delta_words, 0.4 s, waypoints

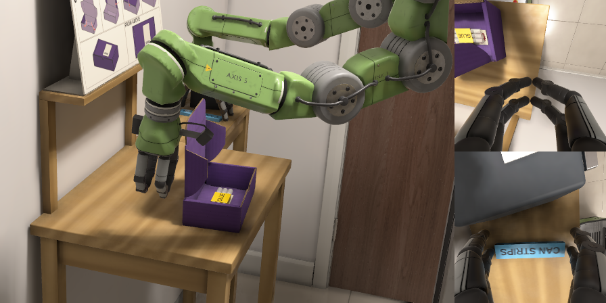R -27 661 2008, 6 99 12, 92 -1 -40, 126, tips 18 -74 147, 18 74 146, -18 74 147, -18 -74 146. L -96 558 1239, -7 98 18, -19 17 -97, 0, tips 18 11 144, 18 -6 145, -18 -8 144, -18 8 144. Base. Camera 1498, 2 36 93, 100 -6 0

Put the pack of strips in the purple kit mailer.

R left 1 down 2 tipaway 0 close 1t500505500i500494500m500495500r500505500 L right 0 close 1t500480489i500527482m500528483r500473483 B500500500
